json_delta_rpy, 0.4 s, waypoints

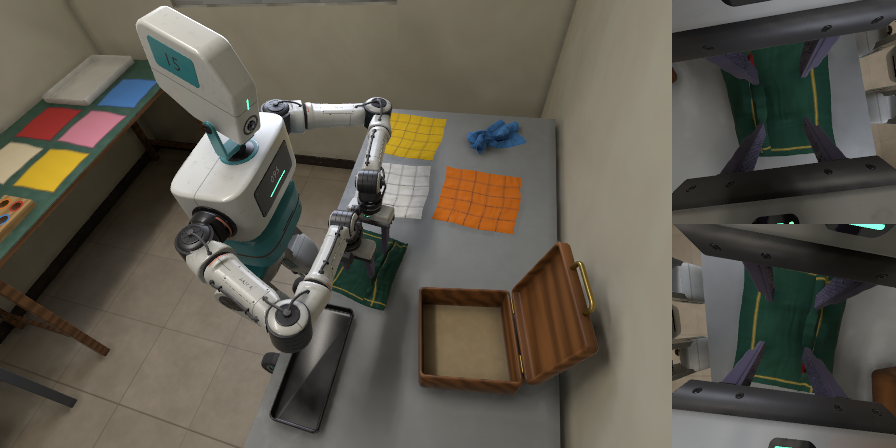R 356 -48 34, 2 10 -99, 99 -14 1, 70. L 374 45 34, -1 -10 -99, -99 14 0, 70. Base. Camera 621 -632 1052, -29 56 -77, 94 29 -15

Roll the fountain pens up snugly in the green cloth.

{"right": {"position": {"x": -12.2, "y": 2.4, "z": 24.8}, "rotation": {"roll": 0.0, "pitch": 0.1, "yaw": 0.0}}, "left": {"position": {"x": -12.6, "y": 1.4, "z": 24.1}, "rotation": {"roll": 0.0, "pitch": 0.2, "yaw": 0.0}}}
